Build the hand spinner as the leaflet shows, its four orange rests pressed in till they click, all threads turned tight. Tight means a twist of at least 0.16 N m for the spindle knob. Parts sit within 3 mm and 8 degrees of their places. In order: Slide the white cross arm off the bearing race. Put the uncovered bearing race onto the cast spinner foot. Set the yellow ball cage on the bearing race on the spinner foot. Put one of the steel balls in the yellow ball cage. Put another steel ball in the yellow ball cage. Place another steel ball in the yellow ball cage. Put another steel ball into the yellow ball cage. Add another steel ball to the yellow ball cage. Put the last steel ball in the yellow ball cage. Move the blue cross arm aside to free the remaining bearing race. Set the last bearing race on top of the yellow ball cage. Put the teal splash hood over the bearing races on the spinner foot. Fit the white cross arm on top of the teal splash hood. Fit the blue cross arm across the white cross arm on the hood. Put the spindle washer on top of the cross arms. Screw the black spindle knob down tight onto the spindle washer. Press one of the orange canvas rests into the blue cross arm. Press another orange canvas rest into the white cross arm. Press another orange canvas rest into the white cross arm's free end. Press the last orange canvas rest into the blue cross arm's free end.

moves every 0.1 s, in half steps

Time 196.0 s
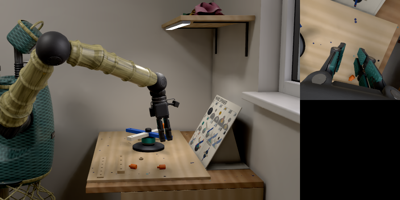C508 R515592652515599502507501400034e418499577

R501538410495484523500
R501556437495488517500
R502566467497494510500
R502556488
R499540496
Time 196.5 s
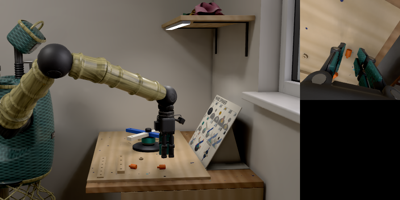C508 R516606634500600501517501401034e421509572

R498520499498500499500
hold
hold
hold
hold
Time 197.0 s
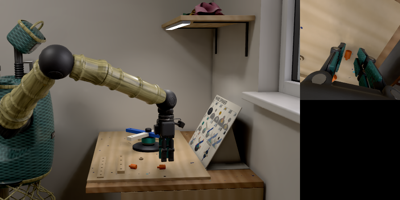C508 R516609634500600500517500401034e422509572

R501512503
R501524503
R501536503500498500500
R501536503e513518498
R499528502
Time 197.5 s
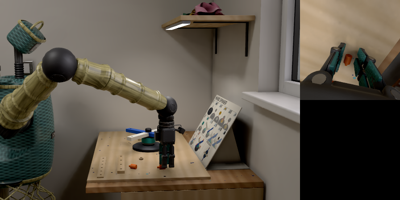C508 R516616634500600500518500402034e424512572

R499518502
R499508502
hold
hold
R500500500500500500476
hold
